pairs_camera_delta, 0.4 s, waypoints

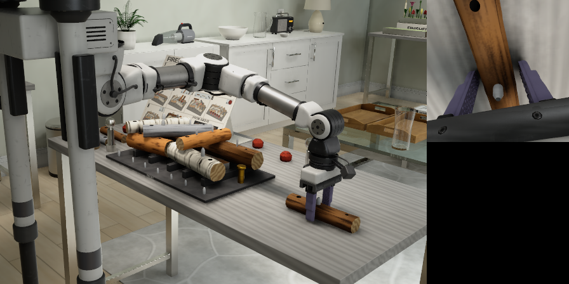R 258 172 1296, -2 95 30, -71 20 -67, 55. Base. Camera 565, 2 -95 -30

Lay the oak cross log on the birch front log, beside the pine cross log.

position x=+1 y=+0 z=+0 rotation rx=+0.2 ry=+0.2 rz=-0.4 grip=-40
